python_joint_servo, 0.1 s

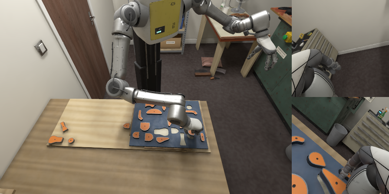R joints 32 37 -39 93 63 -61 -23, 645 -171 943, 0 0 -100, 47 88 0, 18, tips 15 27 134, 17 73 136, 7 48 68, -11 46 60. L joints 23 54 -16 129 40 -91 46, 582 340 1162, 0 0 -100, -100 0 0, 104, tips 9 10 133, 25 -112 135, 6 -113 135, -11 -113 131. Torso joints 915. Base. Camera 893 -568 1737, -58 30 -75, 51 86 -6
right.servo_j([0.566, 0.644, -0.677, 1.628, 1.092, -1.060, -0.406])
right.gripper.move(0.018)
right.move_thumb(0.015, 0.027, 0.134)
right.move_index(0.017, 0.073, 0.136)
right.move_middle(0.007, 0.048, 0.068)
right.move_ring(-0.011, 0.046, 0.060)
left.servo_j([0.393, 0.942, -0.287, 2.253, 0.699, -1.592, 0.798])
left.gripper.move(0.104)
left.move_thumb(0.009, 0.010, 0.133)
left.move_index(0.025, -0.112, 0.135)
left.move_middle(0.006, -0.113, 0.135)
left.move_ring(-0.011, -0.113, 0.131)
torso.move(0.915)
base.move(0.000, 0.000, 0.000)

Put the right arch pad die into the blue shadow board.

right.servo_j([0.566, 0.639, -0.682, 1.612, 1.096, -1.048, -0.430])
right.gripper.move(0.003)
right.move_thumb(0.013, 0.038, 0.131)
right.move_index(0.017, 0.063, 0.133)
right.move_ring(-0.011, 0.046, 0.061)
